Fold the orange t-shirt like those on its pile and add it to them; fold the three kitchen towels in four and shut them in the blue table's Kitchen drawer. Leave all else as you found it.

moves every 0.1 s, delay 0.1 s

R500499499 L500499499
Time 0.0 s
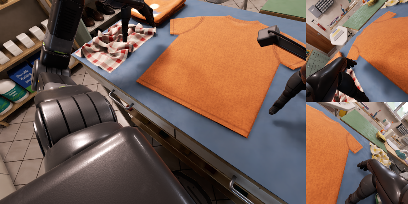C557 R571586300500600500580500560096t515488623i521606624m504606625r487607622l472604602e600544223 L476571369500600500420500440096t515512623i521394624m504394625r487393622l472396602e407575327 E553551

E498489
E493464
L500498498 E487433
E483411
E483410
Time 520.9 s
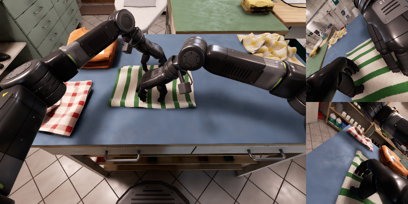C555 R498609329498600500401498511040t515519624i521574625m504575625r487573622l472575609e594565299 L500608368500600500400500493041t515481624i521425625m504425625r487426622l472425609e428567308 E500549

Rt501511498i500495499m500496499r500497500 Lr500503500l500503500
Rt501510498i500495499m500496499r500497500l500497500 Lt500491498i500506499m500504499r500502500l500503500
Rt500504500 L498501498t500495499m500503500r500503500l500503500
R501500499t500505500i500497500m500497500r500497500l500497500 L497501498t500495499i499505500m500503500r500503500
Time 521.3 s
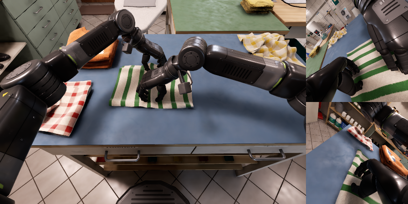C555 R498609329498600500401498511024t516530622i521568624m504571624r487568622l472570609e594565299 L500609367501600500400501493024t516469622i521431624m504429624r487431622l472430609e428567308 E500549

Rt500503500m500497500 L496501499t500498500m500502500r500503500l500502500
R502500498t500505499i500497500m500496500r500497500l500497500 L496501499t500497500i500504500m500503500l500502500
Rt500503500r500497500 Lr500503500l500503500
R502500499t500504499i500497500m500497500r500497500l500497500 L496501499t500497499i500504499m500503500
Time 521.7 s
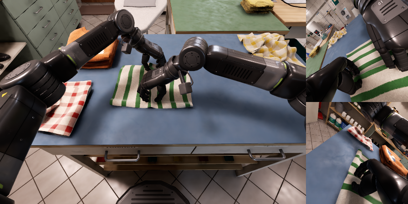C555 R498609329498600500401498511018t516533622i521565624m504567624r487565622l472567610e595565299 L499609367501600500400501493017t516466622i521434624m504433624r487434622l472432609e428567308 E500549

R502500499i500497500m500497500r500497500l500497500 L496501499t500498500r500503500l500503500
R503500499t500504499i500496500m500497500 L496501499t500497499i500504499m500503500
R503500499m500497500r500498500 L496501498t500497500i500503500r500502500l500502500
R503500499t500504500i500497500m500497500r500498500l501498500 L496501498i500503500
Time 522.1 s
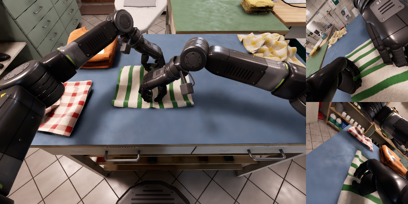C555 R499609329498600500401498511011t516537622i521562624m504564624r487562622l472564610e596565298 L498609367500600500400500493011t516463621i521437624m504436624r487438622l472436609e427567308 E500549

R503500499m500497500r500497500 L496501498t500498500i500503500m500501500r500502500l500502500
R503500499t500504499i500497499m500497499r500497500l500497500 L496501499t500498500i500503500m500502501r500502500l500502500
R503500499t501504499i500496499m500497499r500497500l500497500 L496501499t500498500i500503500
R502500498t501504499m500497499r500497500 L496501499t500498499i500503499m500502500r500502500l500502500
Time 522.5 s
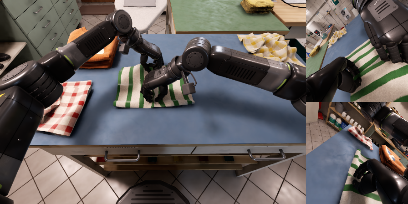C555 R500609329498600500401498511006t515539622i521559624m504562624r487560622l472561610e596565298 L497609367501600500400501493006t516460621i521440624m504438624r488440622l472438609e426567307 E500549

R502500498 Lt500497499i500504499m500502499r500502500l500503500
R502500499t501503499m500498500l500499500 L496501499m500502500r500502500
R502499499i500498500m500498500r500499499
R502499499t501503499l500499500 L496501499
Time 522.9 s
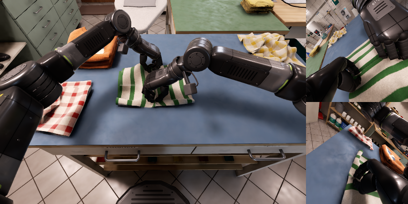C555 R501609329498600500401498511002t516541621i521557624m504560624r487558622l473559610e597565297 L496609367500600500400500493001t516458621i521442624m504441624r488442622l472441609e425567307 E500549

Rm500498500r500499500 L497501498i500502500r500501500
R501500499t500503499i499498499r500498500l500499500 Lt500498500m500501500
Rm500498500l500499500 L498501499i500503500l501501500
Lr500501500
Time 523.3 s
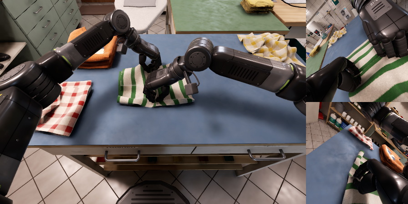C555 R502609329498600500401498511000t515542621i521556624m504558624r487557622l472558610e597565297 L496609367500600500400500493001t516458621i521442624m504441624r488443622l472441609e425567307 E500549

Rt501503499i500498500 Lt500497499i500504499m500502500r500502500l500502500
L498501499
R501500499l500499500 Lt500496499
Rt501504499i500498499r501498500 L497501499l500501500
Rm500498500
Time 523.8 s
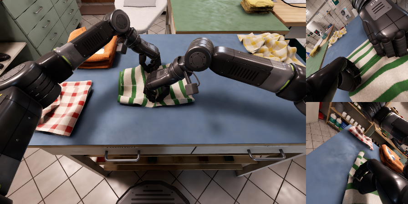C555 R502609329498600500401498511000t515542621i521556624m504558624r487556622l472557610e598565297 L496609367500600500400500493000t517458622i521443624m504443624r488445622l472443609e425567307 E500549

Li499505499r500501500
hold
Rt501504499i500497500 Lm500502500
R500500499 Lt500495499l500501500
Rl500499500 Lr500501500
Rt501505499i500496499r500498499 Li500506498m500502499
Rt501506498m500498499 Lt500494498r500501500l500501500
Rl500499500 Lr500501500
